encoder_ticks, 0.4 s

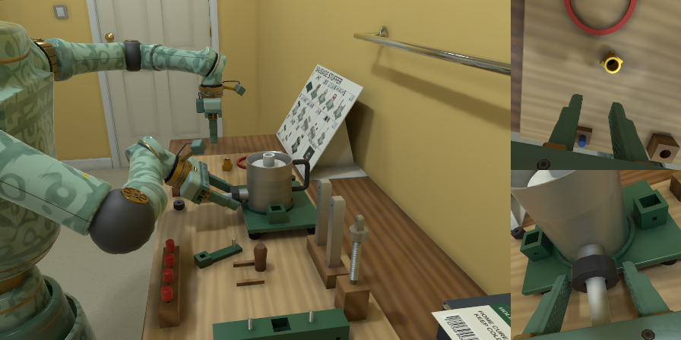R joints 72 16 -92 109 37 -109 -48, 540 0 67, 84 6 -54, 1 -100 -9, 57. L joints 95 55 -86 99 121 -109 -102, 520 300 114, -1 0 -100, -1 -100 0, 30. Torso joints 252. Base. Camera 472 -819 485, 14 91 -39, 99 -15 -1
2863,2232,999,3289,2469,807,1498,57,3129,2671,1067,3176,3425,813,893,30,252,0,0,2048

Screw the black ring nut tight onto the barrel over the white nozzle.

2831,2042,979,3073,2659,369,1326,57,3129,2671,1067,3176,3425,813,893,30,252,0,0,2048
